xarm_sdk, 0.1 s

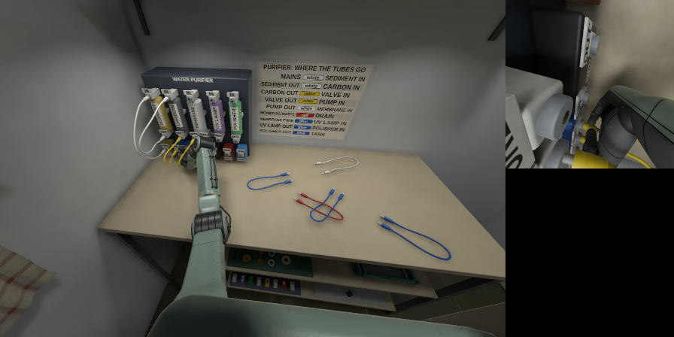R 476 -762 63, 88 -46 -10, -8 5 -99, 0, tips 19 42 127, 25 67 131, 8 55 75, -14 52 67. Base. Head -84 43. Camera 38 -84 626, 7 -73 -68, -100 -10 0
arm.set_servo_cartesian([475.5, -762.2, 62.8, -95.7, 0.6, -117.4])
arm.set_gripper_position(0)
arm.move_thumb(19.0, 42.1, 127.3)
arm.move_index(24.8, 66.6, 130.5)
arm.move_middle(8.1, 54.5, 75.5)
arm.move_ring(-13.6, 51.8, 66.8)
base.move(0.0, 0.0, 0.0)
head.move(-84.4, 42.9)

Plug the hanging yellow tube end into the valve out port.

arm.set_servo_cartesian([475.2, -760.6, 62.4, -95.7, 0.5, -117.4])
arm.move_thumb(26.5, 68.7, 111.3)
arm.move_index(30.9, 40.5, 111.0)
arm.move_middle(8.1, 54.1, 75.9)
base.move(0.0, 0.0, 0.1)
